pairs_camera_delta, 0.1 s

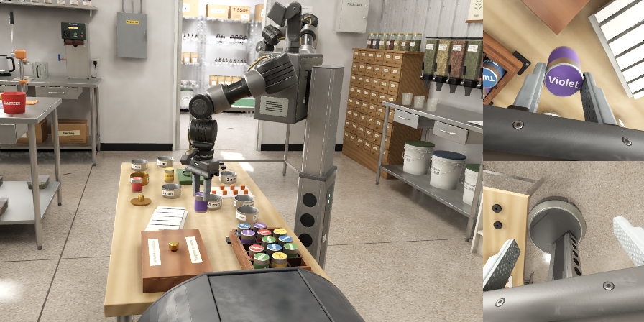R 109 -383 2340, -6 96 26, 80 -11 59, 110. L -127 107 1394, -6 96 27, -69 -23 68, 41. Base. Camera 625, 6 -96 -26

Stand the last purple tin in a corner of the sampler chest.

R: position x=+0 y=+0 z=+0 | L: position x=+26 y=+15 z=-47 rotation rx=-0.5 ry=+0.4 rz=+0.2 grip=-8 | base forward=+0 left=+0 turn_left=+0.0
